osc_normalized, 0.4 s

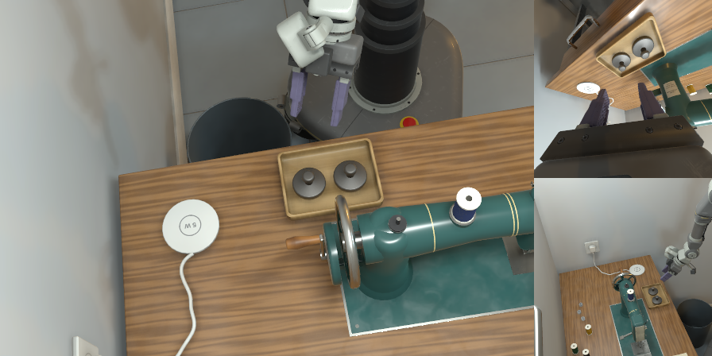R 470 148 151, 53 18 -83, -32 95 0, 52. Camera 874 479 1056, -27 -33 -91, -60 79 -10

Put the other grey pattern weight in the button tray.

done
